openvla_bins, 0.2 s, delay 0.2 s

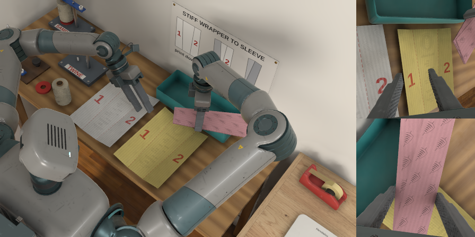R 70 -4 1522, -5 59 81, -7 80 -59, 80. L -119 -37 1562, 42 77 49, 69 7 -72, 51. Base. Camera 1340, 5 -59 -81

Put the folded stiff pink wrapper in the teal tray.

122 104 146 126 145 152 151 128 128 128 128 128 128 102 128 128 128
